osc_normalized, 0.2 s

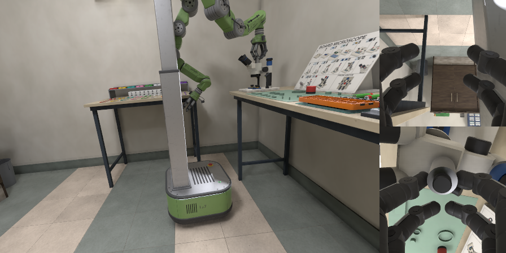R 535 94 1054, 0 0 -100, 99 17 0, 25, tips 18 -20 147, 18 21 146, -18 10 143, -18 -11 144. L -12 205 732, -67 8 -74, -11 -99 0, 50, tips 18 33 147, 18 -33 147, -18 -33 147, -18 33 147. Base. Camera -150 -1167 943, 11 96 -26, 99 -14 -8

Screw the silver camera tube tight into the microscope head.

[-0.013, -0.004, 0.004, 0.002, 0.002, -0.178, 0.85, 0.000, 0.000, 0.000, 0.000, 0.001, -0.006, 0.000, 0.015, 0.001, 0.000, 0.000, 0.000, 0.000, 0.000, 0.000, 0.000, 0.000, 0.000, 0.20, 0.000, 0.000, 0.000, 0.000, 0.000, 0.000, 0.000, 0.000, 0.000, 0.000, 0.000, 0.000, 0.000, 0.000, 0.000]
